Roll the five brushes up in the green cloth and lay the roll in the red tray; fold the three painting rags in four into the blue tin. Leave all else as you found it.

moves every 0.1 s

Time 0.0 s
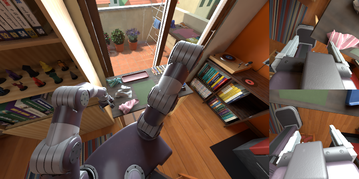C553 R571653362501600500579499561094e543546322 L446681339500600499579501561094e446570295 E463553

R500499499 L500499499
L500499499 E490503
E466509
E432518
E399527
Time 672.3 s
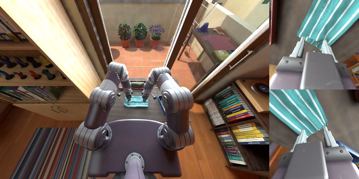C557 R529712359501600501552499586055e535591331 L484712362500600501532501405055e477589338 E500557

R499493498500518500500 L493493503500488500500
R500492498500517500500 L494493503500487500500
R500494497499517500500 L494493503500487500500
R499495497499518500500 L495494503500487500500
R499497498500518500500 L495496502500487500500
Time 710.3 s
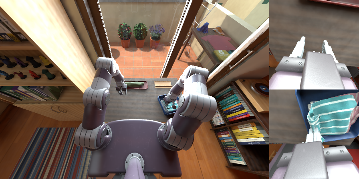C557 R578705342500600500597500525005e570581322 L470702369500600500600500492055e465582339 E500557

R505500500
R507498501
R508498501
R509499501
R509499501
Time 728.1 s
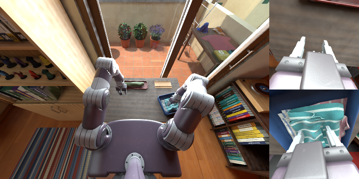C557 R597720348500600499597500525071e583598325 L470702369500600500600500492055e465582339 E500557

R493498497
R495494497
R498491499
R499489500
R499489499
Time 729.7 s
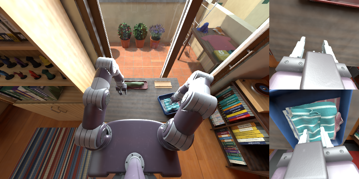C557 R597711348500600500597500525039e583591323 L470702369500600500600500492055e465582339 E500557

R507496500
R507497500
R507499500
R506500500
hold
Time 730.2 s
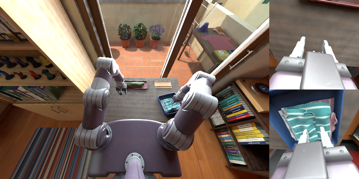C557 R601711348500600500597500525039e585591322 L470702369500600500600500492055e465582339 E500557

hold
R499499499
hold
R499498499499500500500
R498496498498500503500
R495493498498500507500
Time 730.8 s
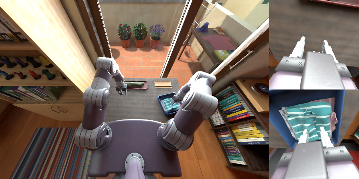C557 R601710348497600498597503525039e585591322 L470702369500600500600500492055e465582339 E500557

R494491498498499508500
R494489498498499507500
R495489498498500505500
R496489498499500503500
R497490499
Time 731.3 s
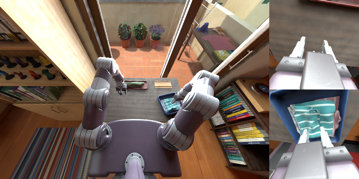C557 R599705347488599495596513525039e587588321 L470702369500600500600500492055e465582339 E500557

R498490499
R499493499
hold
hold
hold
R501504499501500496500
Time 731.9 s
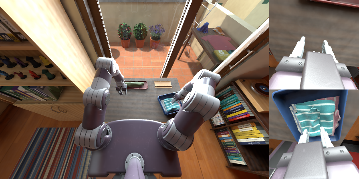C557 R598704347487599495596513525039e586586321 L470702369500600500600500492055e465582339 E500557

R502508499502500493500
R502510499502500491500
R503509500503500490500
R503509500503500490500
R503509500503500491500
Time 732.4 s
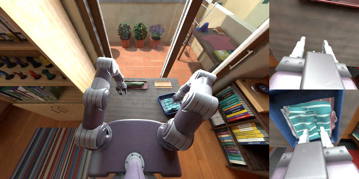C557 R600709348503600499597498525039e583588322 L470702369500600500600500492055e465582339 E500557

R502509499503501492500
R502509500503500493500
R501508500502500495500
R500508499501500497500
R499509499
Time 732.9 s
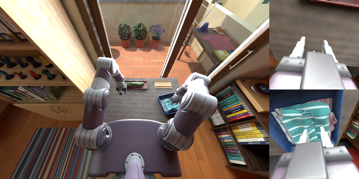C557 R601714348513599503596487525039e580593322 L470702369500600500600500492055e465582339 E500557

R499509499500500499500
R500508499
R500508499
R499505499
hold
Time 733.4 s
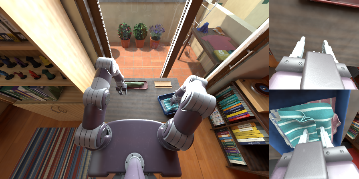C557 R601719348513599503596486525039e580598322 L470702369500600500600500492055e465582339 E500557

hold
hold
hold
R499499499500500500497
hold
R498499499500500500497
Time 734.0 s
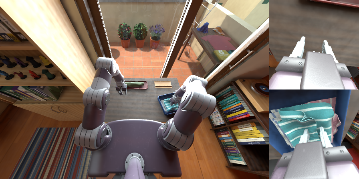C557 R601719348513599503596486525032e580598322 L470702369500600500600500492055e465582339 E500557

R498499499
R498499499500500500497
R498499499
R498499499500500500497
R498499499
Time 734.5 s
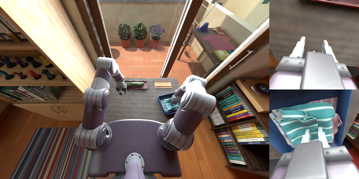C557 R600719348513599503596486525026e580598322 L470702369500600500600500492055e465582339 E500557

R498499499501500499497
R498499499
R497499498500500500497
hold
R498499499500500500497
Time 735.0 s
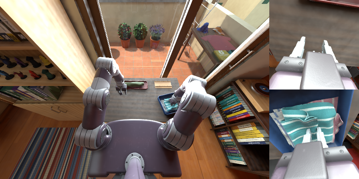C557 R600719348514599503596486525017e579598322 L470702369500600500600500492055e465582339 E500557

R499499499
R499499499500500500497
hold
R500499499500500500497
R500499499
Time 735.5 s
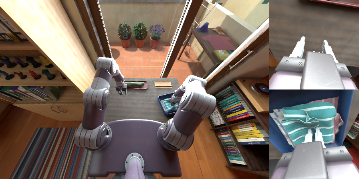C557 R600719348514599503596486525012e579598322 L470702369500600500600500492055e465582339 E500557

R499499499500500500497
R499499499
R499499499500500500497
hold
hold
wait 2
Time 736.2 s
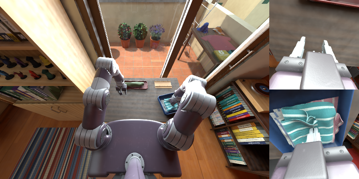C557 R600719348514599503596486525002e579598322 L470702369500600500600500492055e465582339 E500557

R500499499500500500497
hold
hold
R499499499500500500504
hold
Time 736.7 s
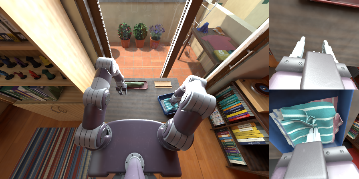C557 R600719348513599503596486525002e579597322 L470702369500600500600500492055e465582339 E500557

hold
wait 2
R500496500
R500493500
R501492499
R502492499500500501500
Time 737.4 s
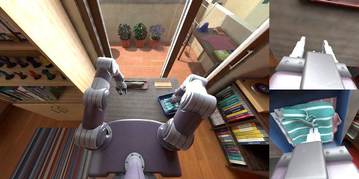C557 R600717348513599503596486525002e579596322 L470702369500600500600500492055e465582339 E500557

R503492500500500503500
R503493500499500504500
R504493500499500505500
R504493501498500506500
R504494500498501506500
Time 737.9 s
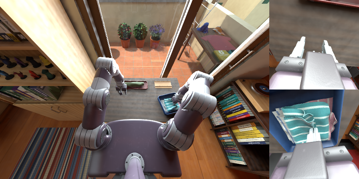C557 R602713348506600501597494525002e584592324 L470702369500600500600500492055e465582339 E500557

R503494500499500506500e510498503 Le501501500
hold
R500498500500500501500
hold
hold
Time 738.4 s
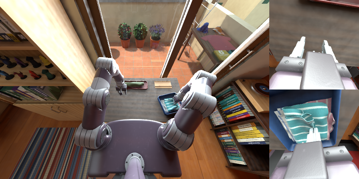C557 R603712349500600500597500525002e587591324 L470702369500600500600500492055e465582338 E500557

hold
R503499498
R506499498
R508499498
R508500498
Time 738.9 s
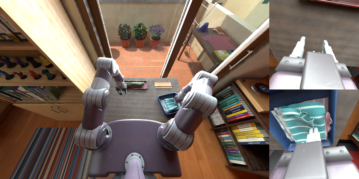C557 R606712348500600500597500525002e589592324 L470702369500600500600500492055e465582339 E500557

R507501499
R506502499
R505503500
R504504500
R503504500
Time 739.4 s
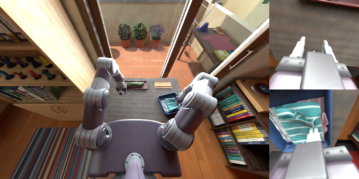C557 R609714348500600500597500525002e591594323 L470702369500600500600500492055e465582338 E500557

R501503500
R500503500
R499502501
R499501501
hold
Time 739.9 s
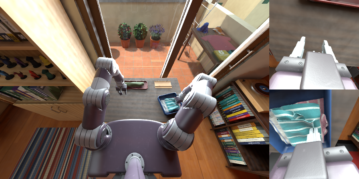C557 R610716349500600500597500525002e591596324 L470702369500600500600500492055e465582338 E500557

R499499499
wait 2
R500500497
R501500495
R501500496
R500499498
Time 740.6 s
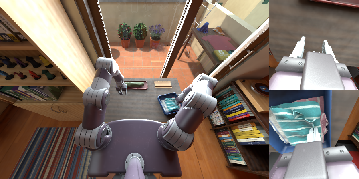C557 R610717348500600500597500525002e592597323 L470702369500600500600500492055e465582338 E500557

hold
hold
R499499499500500500528
hold
hold
hold
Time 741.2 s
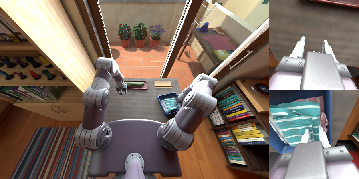C557 R610717348500600500597500525030e592597323 L470702369500600500600500492055e465582338 E500557

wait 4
R499494499
R499489499
R498486499
R498486499
R498486499
